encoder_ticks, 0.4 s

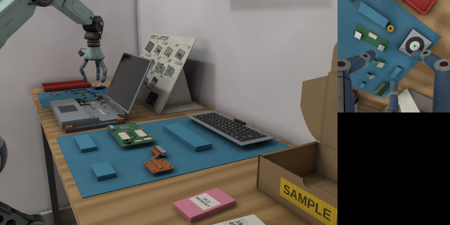R joints -38 40 69 -6 65 39, 455 374 60, -4 -2 -100, 100 3 -4, 75, tips 0 -46 147, 39 23 147, -39 23 146. Torso joints 210. Base. Camera 99 -1183 345, 41 87 -28, 90 -43 -2
1611,2500,2837,1978,2792,2495,75,0,-46,147,39,23,147,-39,23,146,210,0,0,2048

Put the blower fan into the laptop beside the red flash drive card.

1597,2565,2735,1981,2826,2521,76,0,-46,147,40,23,147,-40,23,147,210,0,0,2048
